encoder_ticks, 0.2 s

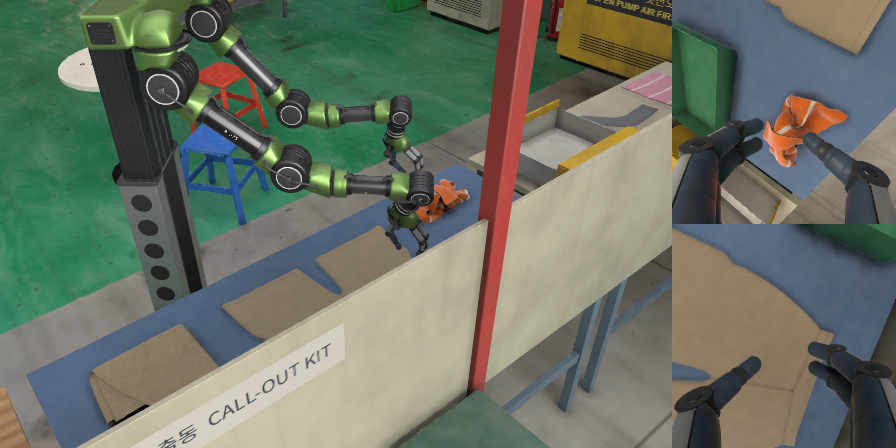R joints 2 43 45 19 -113 27, 682 -207 189, 17 1 -98, 87 -47 15, 51, tips 0 -34 145, 12 34 146, -12 34 146. L joints -4 33 64 -14 -108 -29, 698 190 201, 40 -12 -91, -76 51 -40, 42, tips 0 29 144, 12 -30 146, -12 -30 146. Torso joints 783. Base. Camera 606 -1665 1367, -7 80 -60, 100 6 -4
2071,2533,2557,2262,758,2358,51,0,-34,145,12,34,146,-12,34,146,2002,2421,2776,1893,821,1722,42,0,29,144,12,-30,146,-12,-30,146,783,0,0,2048

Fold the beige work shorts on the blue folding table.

2090,2519,2582,2332,803,2467,24,0,-14,140,12,19,143,-12,19,143,1984,2406,2804,1841,824,1608,39,0,32,145,12,-31,147,-12,-31,147,783,0,0,2048
